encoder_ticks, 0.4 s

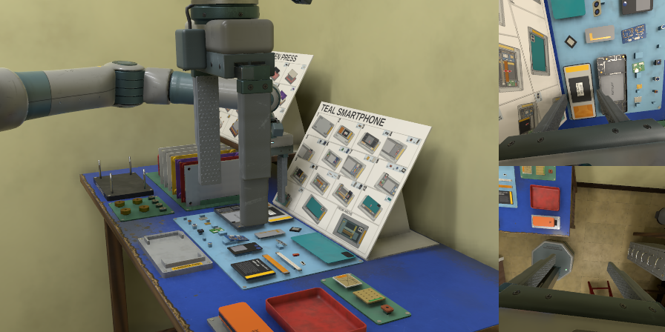R joints -11 123 35 127 -52 85 -131, 389 -349 1118, 0 0 -100, 0 -100 0, 128. L joints 90 43 -97 67 93 -83 -61, 728 398 841, -1 -1 -100, -100 -9 1, 73. Torso joints 629. Base. Camera 219 -871 1285, 33 91 -25, 94 -35 -2
1923,3451,2441,3495,1457,3018,559,128,3072,2533,941,2808,3108,1101,1357,73,629,0,0,2048

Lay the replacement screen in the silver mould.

1923,3451,2441,3495,1458,3018,559,128,3065,2531,941,2806,3102,1109,1350,73,629,0,0,2048
